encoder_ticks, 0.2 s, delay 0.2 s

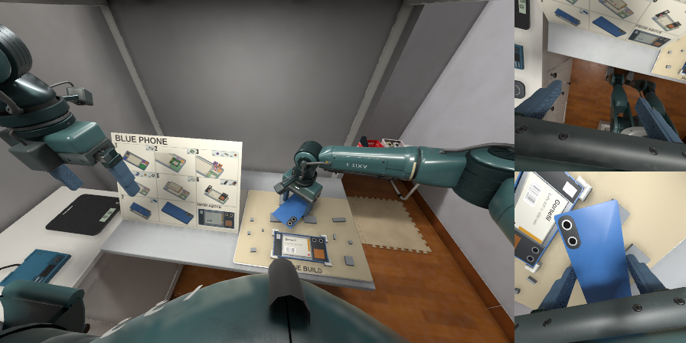R joints 86 23 -105 89 -94 74 104, 473 -76 65, 0 0 -100, 61 79 0, 76. L joints 102 83 -73 131 -69 110 -128, 290 324 306, 1 -1 -100, 0 -100 1, 110. Torso joints 469. Base. Camera 112 10 542, 73 9 -68, 13 -99 0
3026,2312,858,3061,984,2885,3237,76,3210,2992,1219,3542,1267,3300,597,110,469,0,0,2048

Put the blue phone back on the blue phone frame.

3046,2347,832,3173,971,2877,2839,72,3211,2992,1220,3541,1267,3301,598,110,469,0,0,2048
